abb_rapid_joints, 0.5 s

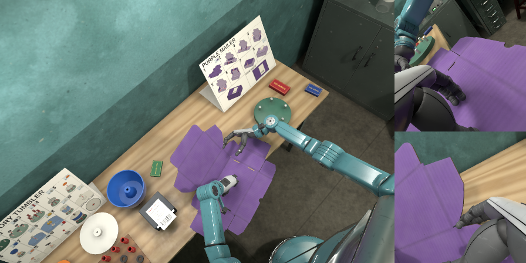R joints 66 7 -18 22 91 -60 2, 677 -80 867, -18 95 -25, 95 11 -28, 60, tips 15 11 125, 22 85 126, 4 86 126. L joints 69 17 -62 61 87 -68 -57, 567 52 817, 0 0 -100, -4 100 0, 49, tips 15 -15 125, 21 -78 125, 5 -79 125. Torso joints 263. Base. Camera 327 288 2067, 39 -24 -89, -69 -71 -11
T_ROB_R: MoveAbsJ [65.9,7.2,-17.5,22.0,91.0,-60.2,1.9], vmax, fine, tool0;
T_ROB_R: g_MoveTo 59.8;
T_ROB_R: Set_thumb [15.2,10.6,124.6];
T_ROB_R: Set_index [21.9,85.2,125.5];
T_ROB_R: Set_middle [4.4,85.6,125.6];
T_ROB_L: MoveAbsJ [69.3,17.2,-62.0,61.3,86.7,-68.1,-56.8], vmax, fine, tool0;
T_ROB_L: g_MoveTo 48.5;
T_ROB_L: Set_thumb [14.7,-14.9,124.5];
T_ROB_L: Set_index [21.4,-77.6,125.3];
T_ROB_L: Set_middle [4.8,-79.3,125.4];
Set_torso [262.7];
Set_base [0.0,0.0,0.0];

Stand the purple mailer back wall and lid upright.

T_ROB_R: MoveAbsJ [59.2,7.2,-13.0,29.6,94.4,-65.1,-33.0], vmax, fine, tool0;
T_ROB_R: g_MoveTo 64.3;
T_ROB_R: Set_thumb [15.1,3.1,124.6];
T_ROB_R: Set_index [20.6,84.6,126.2];
T_ROB_R: Set_middle [4.3,85.1,124.5];
T_ROB_L: MoveAbsJ [68.5,16.6,-62.1,59.6,86.9,-67.4,-58.4], vmax, fine, tool0;
T_ROB_L: g_MoveTo 44.8;
T_ROB_L: Set_thumb [11.5,-21.4,123.9];
T_ROB_L: Set_index [21.3,-77.4,125.4];
T_ROB_L: Set_middle [3.6,-85.1,127.4];
Set_torso [261.8];
Set_base [0.2,0.0,0.0];
